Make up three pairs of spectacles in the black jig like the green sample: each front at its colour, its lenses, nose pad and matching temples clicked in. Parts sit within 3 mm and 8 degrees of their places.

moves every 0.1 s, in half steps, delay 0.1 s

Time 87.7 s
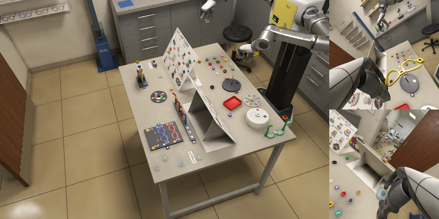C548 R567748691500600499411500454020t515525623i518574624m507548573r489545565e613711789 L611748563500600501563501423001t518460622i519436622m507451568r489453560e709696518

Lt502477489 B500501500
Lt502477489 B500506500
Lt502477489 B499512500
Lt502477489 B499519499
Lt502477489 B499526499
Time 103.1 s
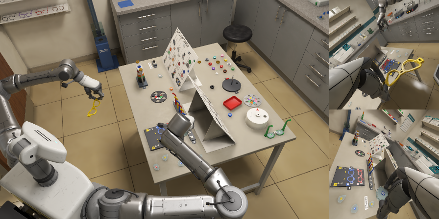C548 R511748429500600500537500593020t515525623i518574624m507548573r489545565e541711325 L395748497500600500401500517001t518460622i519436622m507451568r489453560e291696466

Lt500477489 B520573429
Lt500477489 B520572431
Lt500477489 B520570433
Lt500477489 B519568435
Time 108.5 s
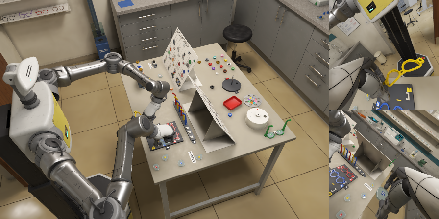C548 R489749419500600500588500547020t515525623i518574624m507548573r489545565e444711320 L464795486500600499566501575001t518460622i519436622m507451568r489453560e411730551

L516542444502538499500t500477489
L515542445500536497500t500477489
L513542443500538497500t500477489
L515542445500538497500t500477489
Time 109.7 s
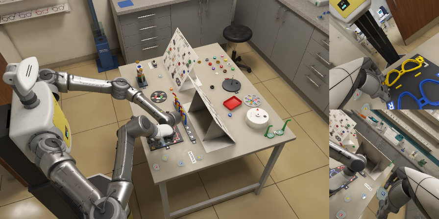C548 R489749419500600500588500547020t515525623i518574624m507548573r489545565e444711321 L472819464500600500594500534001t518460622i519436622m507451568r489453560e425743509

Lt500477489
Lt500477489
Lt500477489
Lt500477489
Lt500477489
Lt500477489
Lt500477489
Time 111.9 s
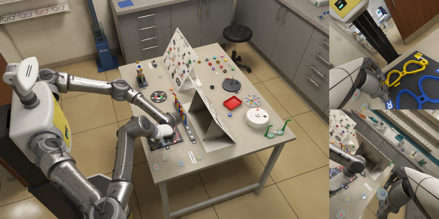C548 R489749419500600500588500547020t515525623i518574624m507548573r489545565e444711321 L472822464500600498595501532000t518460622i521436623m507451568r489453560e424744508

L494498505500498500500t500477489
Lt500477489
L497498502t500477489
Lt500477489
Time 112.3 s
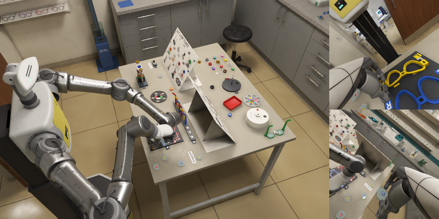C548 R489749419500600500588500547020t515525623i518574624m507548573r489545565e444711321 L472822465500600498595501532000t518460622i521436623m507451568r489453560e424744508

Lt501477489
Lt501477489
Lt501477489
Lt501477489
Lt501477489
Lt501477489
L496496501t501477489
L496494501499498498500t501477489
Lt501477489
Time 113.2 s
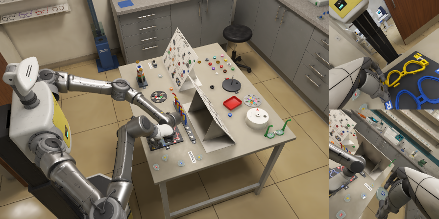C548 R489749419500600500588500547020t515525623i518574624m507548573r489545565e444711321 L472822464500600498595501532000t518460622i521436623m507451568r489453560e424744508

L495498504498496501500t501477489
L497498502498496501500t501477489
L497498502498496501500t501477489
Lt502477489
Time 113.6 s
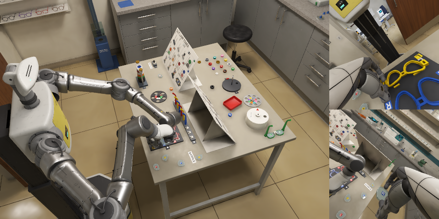C548 R489749419500600500588500547020t515525623i518574624m507548573r489545565e444711321 L472821465500600497594501534000t518460622i521436623m507451568r489453560e424744509

L496498501497496500500t502477489
Lt502477489
L496498501498496501500t502477489
Lt502477489
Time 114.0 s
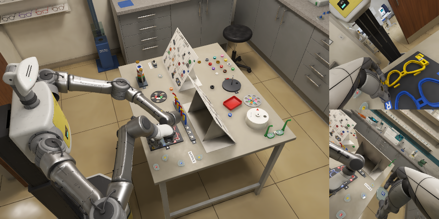C548 R489749419500600500588500547020t515525623i518574624m507548573r489545565e444711321 L472821464500600496593502537000t518460622i521436623m507451568r489453560e424745510

L496498501498496501500t502477489
Lt502477489
L497496502497496500500t502477489
Lt502477489
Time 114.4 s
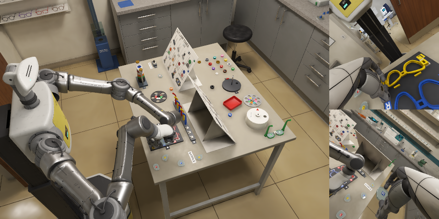C548 R489749419500600500588500547020t515525623i518574624m507548573r489545565e444711321 L472821464499600495592503539000t518460622i521436623m507451568r489453560e424745510

L497498502497496500500t502477489
L496500501t502477489
L496500501500496500500t503477489
L496498501500498500500t503477489
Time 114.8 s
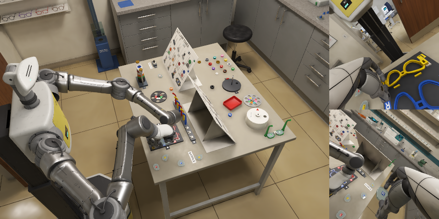C548 R489749419500600500588500547020t515525623i518574624m507548573r489545565e444711321 L472821464499600493591503541000t518460622i521436623m507451568r489453560e423745511

Lt503477489
Lt503477489
Lt503477489
Lt503477489
Lt503477489
Lt503477489
Lt503477489
Lt503477489
Lt503477489
L497498500497500500500t503477489
L497498500496500498500t504477489
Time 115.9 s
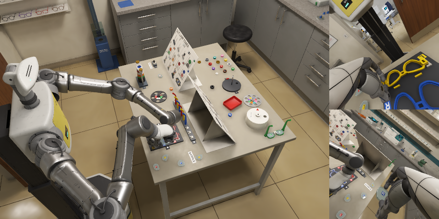C548 R489749419500600500588500547020t515525623i518574624m507548573r489545565e444711321 L472821464499600493591504542000t518460622i521436623m507451568r489453560e423746512

hold
L496498501499502498500
L497498500497502500500
hold
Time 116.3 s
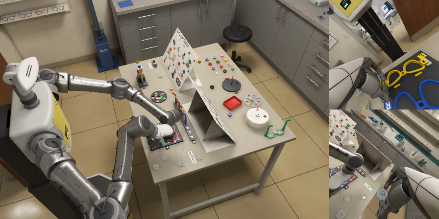C548 R489749419500600500588500547020t515525623i518574624m507548573r489545565e444711321 L472822464500600492591503541000t518460622i521436623m507451568r489453560e423746512

L496496501
hold
L497498502500498500500
hold
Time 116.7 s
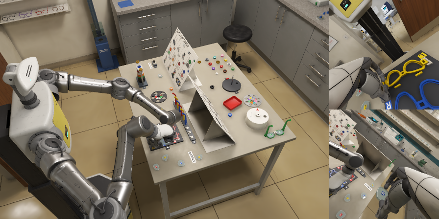C548 R489749419500600500588500547020t515525623i518574624m507548573r489545565e444711321 L472821464500600491591504541000t518460622i521436623m507451568r489453560e423746512

L496498501
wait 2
L495498504
L496498505
hold
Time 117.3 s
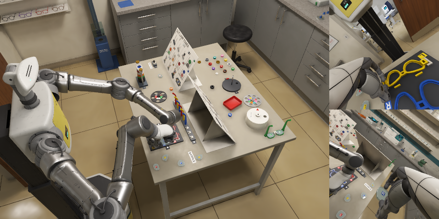C548 R489749419500600500588500547020t515525623i518574624m507548573r489545565e444711321 L472822464500600491591504542000t518460622i521436623m507451568r489453560e423746513

hold
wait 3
Lt503483493i501516491
Lt501495498i500505498
Lt500501500i501500500
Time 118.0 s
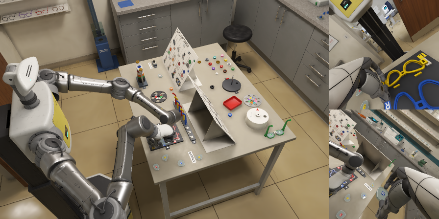C548 R489749419500600500588500547020t515525623i518574624m507548573r489545565e444711321 L472822464500600491591504542001t518460622i520436623m507451568r489453560e423746513

Li501499500
Li501499500
Lt500500499i500499500
Lt500503500i501497500
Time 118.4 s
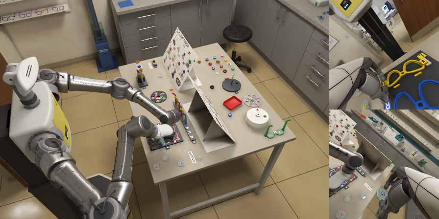C548 R489749419500600500588500547020t515525623i518574624m507548573r489545565e444711321 L472822464500600491591504542003t518463622i520435623m507451568r489453560e423746513

Lt499504500i500496500
hold
Lt500503500i499499500m500501505r500502505
Li498500500m500502508
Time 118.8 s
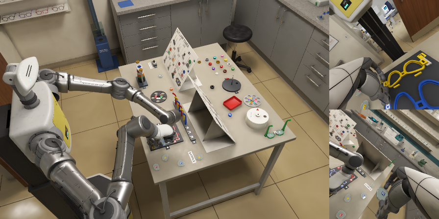C548 R489749419500600500588500547020t515525623i518574624m507548573r489545565e444711321 L472822464500600491591504542009t517466622i520431623m507451568r489453560e423746513

Lm500502508r500501506
Lm500500506r500501506
L496496501m500500505r500501505
Lr500501504
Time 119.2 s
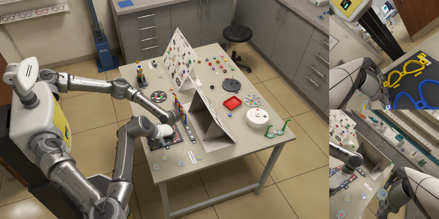C548 R489749419500600500588500547020t515525623i518574624m507548573r489545565e444711321 L472822464500600491591504542009t517467622i519431623m507453577r489455567e423746513

hold
L497496502
hold
hold
Li499500500
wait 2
L496484501
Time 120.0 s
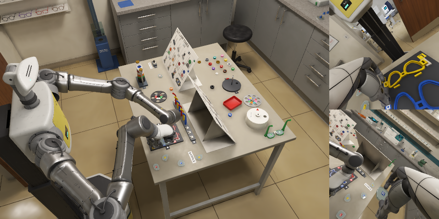C548 R489749419500600500588500547020t515525623i518574624m507548573r489545565e444711321 L472821464500600491591504542009t517467622i518431623m507453580r489456571e423746513

R497500502 L495470504
R495508511 L490456517502492499500e499476540
R495522524 L485450533502480499500e492474570
R493542545500502500500 L479454550500470500500e480482588
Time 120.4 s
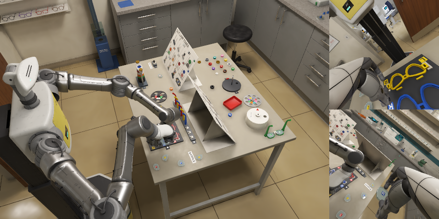C548 R489749419500600500588500547020t515525623i518574624m507548573r489545565e444712321 L471817465500600491591504542009t517467622i518431623m507453580r489456571e423743518

R490560561 L478462558498464501500e469488594
R490572571499502498500 L476468562500462503500
R490576571499502498500 L476470562501460502500
R490578571 L476468559501460502500
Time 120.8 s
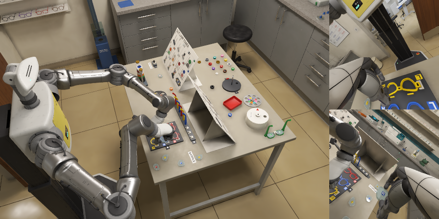C548 R488761430499600500589500546020t515525623i518574624m507548573r489545565e452723331 L467808476503600493577503564009t517467622i518431623m507453580r489456571e417740538

R490578571502502499500 L476468559501462502500
R488578573502504499500t502504499i500497499 L476468559501462502500
R488578573t502505499i500496499r500500499 L476470559500462503500e450480568
R490576571499502498500t502505499m500500499 L476470559500462503500e448476565
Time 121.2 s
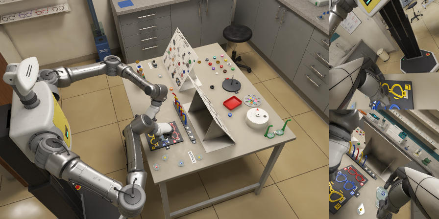C548 R486778445499600500590500544020t515525623i518574624m507548573r489545565e457738345 L463802489504600496556501583009t517467622i518431623m507453580r489456571e406737556

R490578571499502498500t502506499i501494498m500500498r500500498 L477468561501462502500
R490576571t502506499r500501498e503554572 L477468561501462502500
R490578571502502499500t502505499m500500498r500501498e498552573 L476468559501462502500
R492576570502504499500t502505499e494552574 L476470559500462503500
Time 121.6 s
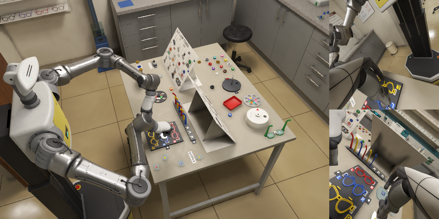C548 R485794460499600499590501543019t516526622i518574623m507548571r489545564e459750360 L459796501504600497531501595009t517467622i518431623m507453580r489456571e394731569

R492578565e489552570 L478470558500462503500
R495572551e487544554 L478470558500462500500
R496566532e484538536 L478468558501462502500
R497552512e486528518 L477468556501464502500
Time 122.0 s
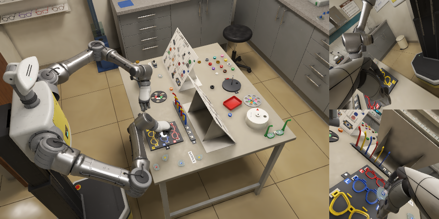C548 R483809473499600499591501541019t516525622i518574623m507548570r489546562e457760374 L455790512503600499507501600009t517467622i518431623m507453580r489456571e381725580

R498536501 L478468555501464502500
R500518497 L478470555500462503500
Rt501504499i500496499 L479468557500462503500
Rt501503499i500497499m500500501r500499501 L479468557501462502500
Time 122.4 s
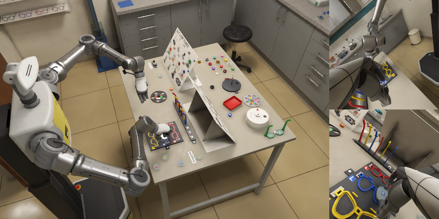C548 R483819476500600500591500541019t516525622i518574623m507548570r489546562e455765376 L450783526502600500476501597009t517467622i518431623m507453580r489456571e367719587

Rt501503499m500500502r500499502 L478468555501462502500
R498498497t501504499m500500503 L477468556500462503500
Rt501504500 L478470555500464503500
L483476545500470500500
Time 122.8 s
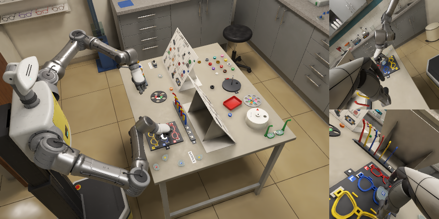C548 R483819476500600500591500541020t516525622i517574623m507548572r489545564e455765376 L445777539500600500450500587009t517467622i518431623m507453580r489456571e354712591

L488482531500478500500
L493488515
L497494502500496500500e502490499
Le504496499
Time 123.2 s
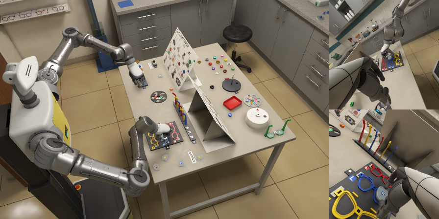C548 R483819476500600500591500541020t515525623i517574623m507548573r489545564e455765376 L443773546500600500437500577009t517467622i518431623m507453580r489456571e346708592

hold
hold
hold
hold
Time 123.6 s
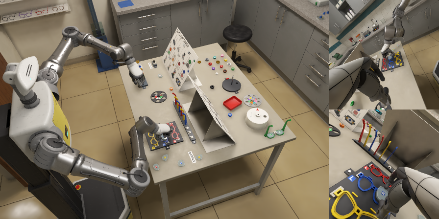C548 R483819476500600500591500541020t515525623i517574623m507548573r489545564e455765376 L443773546500600500436500577009t517467622i518431623m507453580r489456571e346707592

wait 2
R499498496 L501498494
R501498494 L500498493
L501498494
L499498496
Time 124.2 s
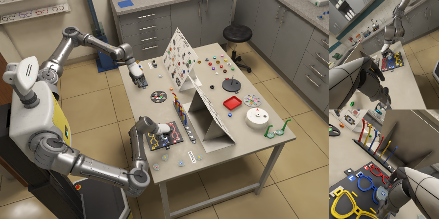C548 R483819476500600500591500541020t515525623i517574623m507548573r489545564e455765376 L443773546500600500436500577009t517467622i518431623m507453580r489456571e346707592

hold
hold
R499506498
R499514498
R498516497
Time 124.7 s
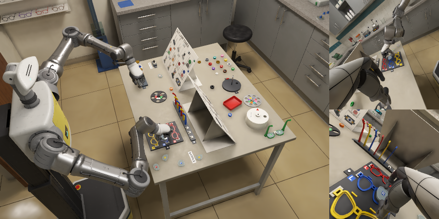C548 R483819476500600500591500541020t515525623i517574623m507548573r489545564e455765376 L443773546500600500436500577009t517467622i518431623m507453580r489456571e346707592

R498510497
R499504498
hold
hold
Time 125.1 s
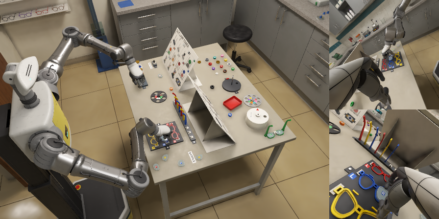C548 R483822476500600500591500541020t515525623i517574623m507548573r489545564e454766376 L443773546500600500436500577009t517467622i518431623m507453580r489456571e346707592

Rt501504499i501496499r500500501
Ri501495499
Rt501505499m500500499r500500499
Ri501494499m500500498
Rt501506499m500500497r500501498
Rt500504499i500496499m500500499
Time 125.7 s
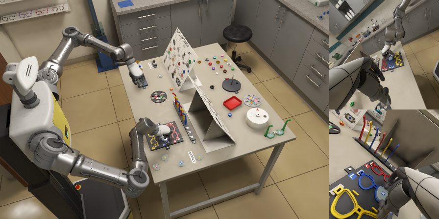C548 R483822476500600500591500541019t516525622i518574623m507548572r489545564e454766376 L443773546500600500436500577009t517467622i518431623m507453580r489456571e346707592

Rt500501500i500499500m500500501r500500501
Rt500499500i500501500m500500502
hold
Rt500499500i500502500
Rt500499500
